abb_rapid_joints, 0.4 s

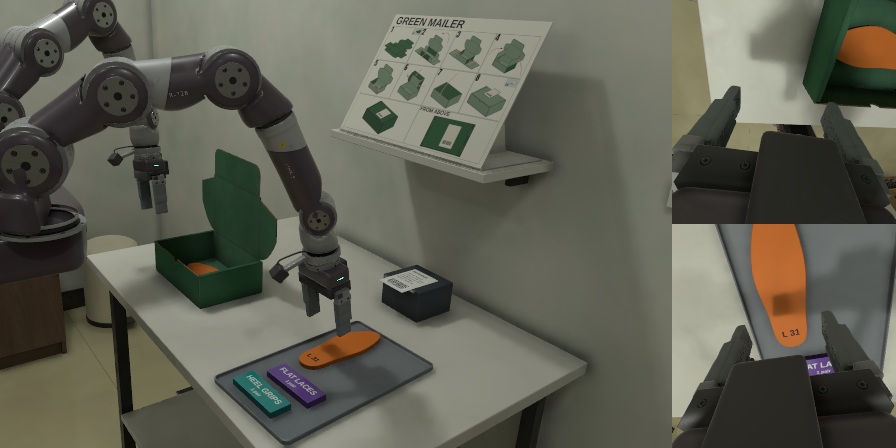R joints 21 53 16 85 13 18 -35, 509 -342 88, 17 1 -99, 4 -100 0, 81. L joints 21 42 8 110 23 25 -42, 417 285 146, 1 -17 -99, 0 -99 17, 94. Torso joints 770. Base. Camera -113 -1125 632, 59 74 -33, 79 -61 5
T_ROB_R: MoveAbsJ [20.7,52.5,16.3,84.5,13.0,18.1,-35.1], vmax, fine, tool0;
T_ROB_R: g_MoveTo 81.4;
T_ROB_L: MoveAbsJ [20.8,41.7,8.1,109.6,22.9,25.1,-41.9], vmax, fine, tool0;
T_ROB_L: g_MoveTo 93.9;
Set_torso [770.0];
Set_base [0.0,0.0,0.0];

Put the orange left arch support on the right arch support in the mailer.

T_ROB_R: MoveAbsJ [19.1,64.4,13.1,72.5,10.4,21.1,-31.0], vmax, fine, tool0;
T_ROB_L: MoveAbsJ [20.8,41.6,8.2,109.7,23.0,25.1,-42.1], vmax, fine, tool0;
Set_base [0.0,0.2,0.0];
